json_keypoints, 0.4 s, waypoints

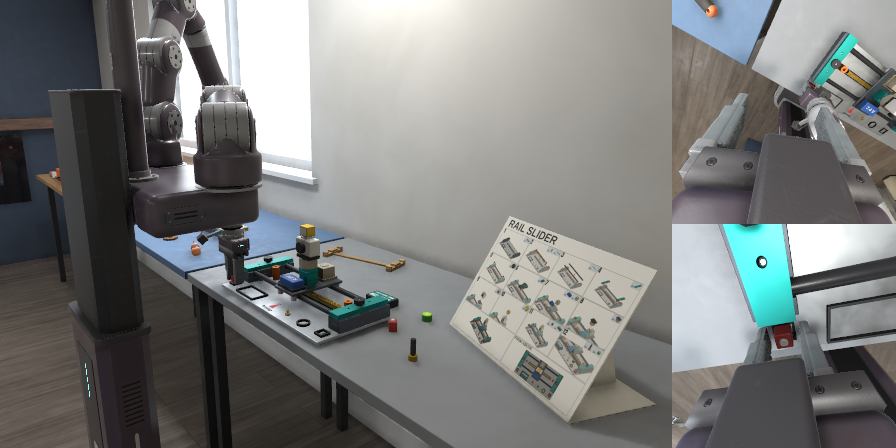R 261 215 35, 1 0 -100, 0 -100 0, 37. L 303 352 351, 0 0 -100, 34 -94 0, 85. Base. Camera -410 -1140 567, 59 77 -24, 79 -61 -1
{"right": {"points": [259.4, 214.2, 154.5, 260.9, 242.9, 34.6, 260.7, 186.1, 34.4]}, "left": {"points": [302.9, 352.5, 470.8, 321.0, 303.0, 350.8, 285.0, 401.9, 350.7]}, "base": [0.0, 0.0, 0.000]}

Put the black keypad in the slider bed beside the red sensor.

{"right": {"points": [286.9, 201.7, 228.7, 292.4, 240.8, 108.9, 284.3, 163.4, 108.6]}, "left": {"points": [302.4, 352.7, 470.7, 320.7, 303.5, 350.7, 284.4, 402.3, 350.8]}, "base": [-0.1, 0.0, 0.000]}
